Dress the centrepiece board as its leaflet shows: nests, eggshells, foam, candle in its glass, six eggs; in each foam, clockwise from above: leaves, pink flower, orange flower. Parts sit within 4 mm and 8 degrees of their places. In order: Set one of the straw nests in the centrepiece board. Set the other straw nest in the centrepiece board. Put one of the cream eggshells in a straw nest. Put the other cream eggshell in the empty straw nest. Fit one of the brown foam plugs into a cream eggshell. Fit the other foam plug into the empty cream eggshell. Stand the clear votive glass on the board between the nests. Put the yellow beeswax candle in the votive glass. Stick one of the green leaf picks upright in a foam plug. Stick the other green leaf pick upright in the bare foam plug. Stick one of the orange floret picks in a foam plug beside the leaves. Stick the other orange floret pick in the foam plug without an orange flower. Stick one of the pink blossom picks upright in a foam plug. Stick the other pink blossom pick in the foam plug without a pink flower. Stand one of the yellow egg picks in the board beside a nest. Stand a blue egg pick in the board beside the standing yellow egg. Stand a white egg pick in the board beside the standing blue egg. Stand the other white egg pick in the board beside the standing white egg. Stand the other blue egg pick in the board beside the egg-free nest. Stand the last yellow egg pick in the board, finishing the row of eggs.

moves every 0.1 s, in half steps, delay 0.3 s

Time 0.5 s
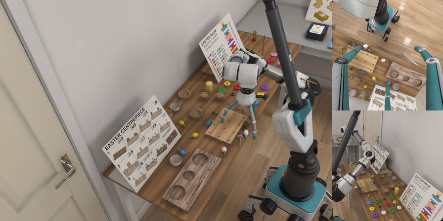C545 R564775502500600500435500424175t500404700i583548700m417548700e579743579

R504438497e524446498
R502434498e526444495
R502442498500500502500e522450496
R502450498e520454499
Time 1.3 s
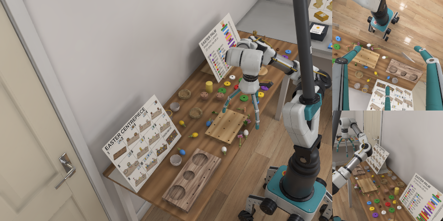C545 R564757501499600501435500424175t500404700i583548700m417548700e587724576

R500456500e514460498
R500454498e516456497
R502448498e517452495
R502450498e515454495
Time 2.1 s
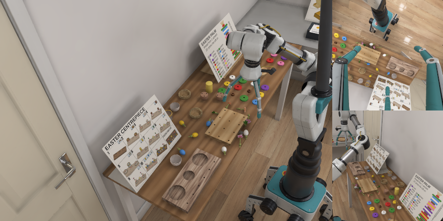C545 R564740501499600501435500424175t500404700i583548700m417548700e593707574

R500452500e514454498
R500456500e510458498
R500454500e510456498
R502450498500500500500e510452498
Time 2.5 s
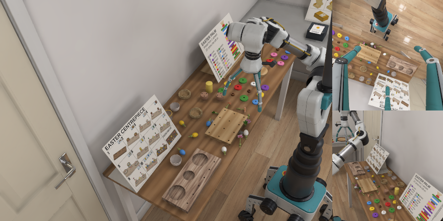C545 R564731501499600501435500424175t500404700i583548700m417548700e596698573

R502446498e512448498
R500446498e512448498
R500446500e510450496
R500450500e508454499
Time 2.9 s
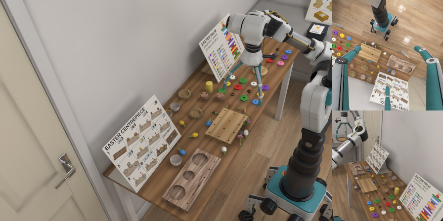C545 R564722501499600501435500424175t500404700i583548700m417548700e598689572

R500450500e506454499
R502450498e506452499
R505446495e508448499
R507444493e510444496
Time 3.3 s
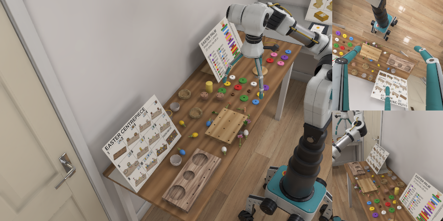C545 R564712502499600500435500424175t500404700i583548700m417548700e600680572

R507446493e508446497
R507452495500500502500e506450499
R505462495e502458502
R504472497e503468504
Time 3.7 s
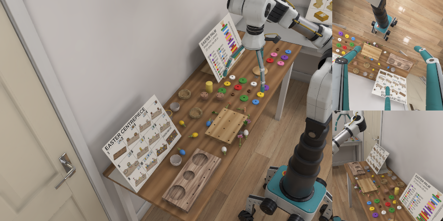C545 R564704501499600501435500424175t500404700i583548700m417548700e601670571

R504482497e500482500
Re500494498
R502496498
hold
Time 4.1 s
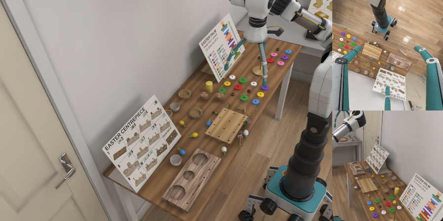C545 R565697501498600501435499424175t500404700i583548700m417548700e602664571

hold
hold
B501503504
B503511514
R499498494502500500500 B507522529
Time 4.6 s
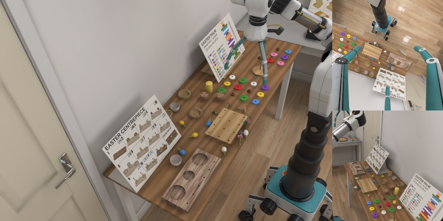C545 R565697501498600501435499424175t500404700i583548700m417548700e602664571

B510534544
B512544556
R489502482 B513550564
B514553570
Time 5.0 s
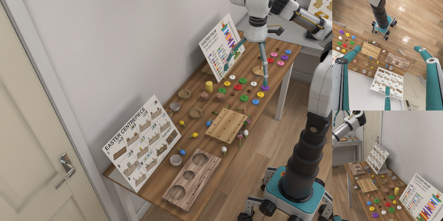C545 R560696491498600500441499419175t500404700i583548700m417548700e589664560

B514553571
B514551569
B513546562
B511539553
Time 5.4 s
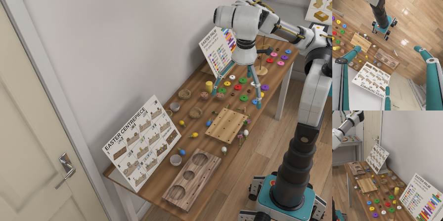C545 R546697459499600501456500410175t500404700i583548700m417548700e561664531

B508530541
B505519526
B502508511
hold
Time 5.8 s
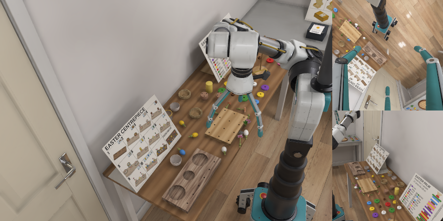C545 R539697429498600501472501404175t500404700i583548700m417548700e543664507

hold
hold
hold
hold
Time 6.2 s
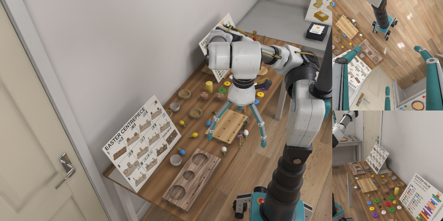C545 R539697425498600501476500403175t500404700i583548700m417548700e541664506

hold
hold
hold
hold
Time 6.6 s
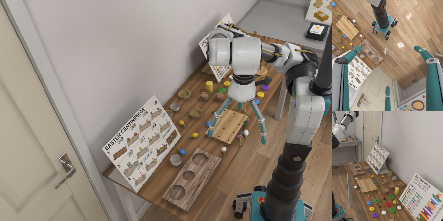C545 R539697425498600500476500403175t500404700i583548700m417548700e541664504

hold
R502498500
R496498503500502500500
R488498510498508500500
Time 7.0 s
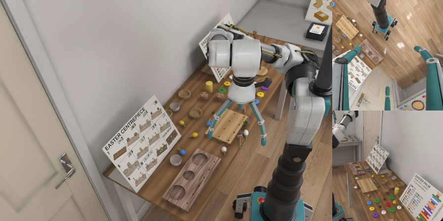C545 R539697425498600500476500403175t500404700i583548700m417548700e541664504

R478498522496514503500
R465498535496520503500
R453498547494526503500
R441500557494532503500
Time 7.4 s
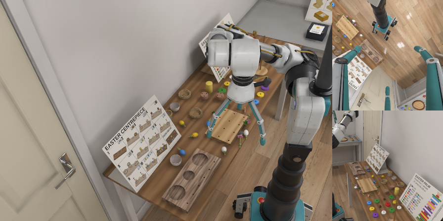C545 R538697426498600500473499404175t500404700i583548700m417548700e540664506

R433502571492538503500
R427504584492542503500e494512590
R422508597490548504500e498512602
R416514610492552503500e503516609
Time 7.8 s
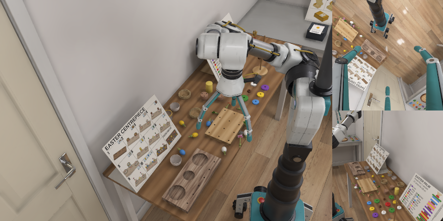C545 R528697434496600497457496410175t500404700i583548700m417548700e538666517

R414522625492558503500e506524617
R414530637492562501500e511532622
R420536648492564501500e521536628
R426546659492568499500e529540631
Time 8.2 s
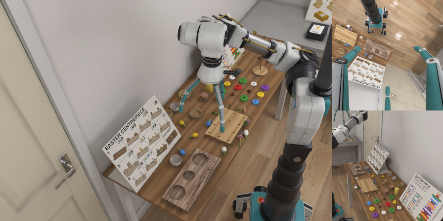C545 R513699452493600493433490427175t500404700i583548700m417548700e538669536

R434554668492570499500
R443564674494572499500
R457572680493572497500e557554628
R471578682495572495500e569554624
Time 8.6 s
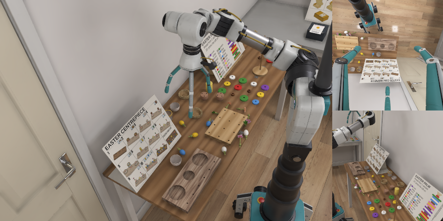C545 R499706480490599491409487460175t500404700i583548700m417548700e543676560

R486584683495572495500e578554618
R499590681497572494500e585558611
R515594676499570492500e591554602
R530594669499568492500
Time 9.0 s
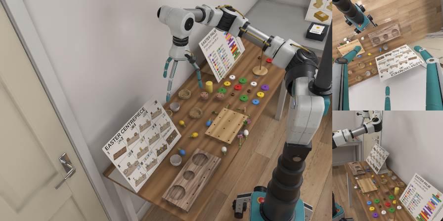C545 R490722517488599492401489510175t500404700i583548700m417548700e555685582

R541594661499566492500
R553592651499562492500
R559590640501560492500e600544562
R565584627501556492500e598538552
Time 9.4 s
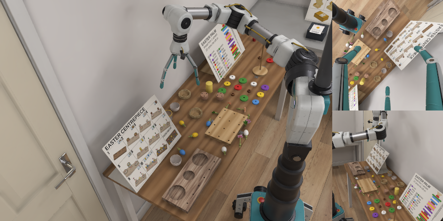C545 R494739549490599495414494551175t500404700i583548700m417548700e572695599

R568578612503552491500e597534544
R570572597501546492500e589530535
R569562583501542492500
R565554572501536492500
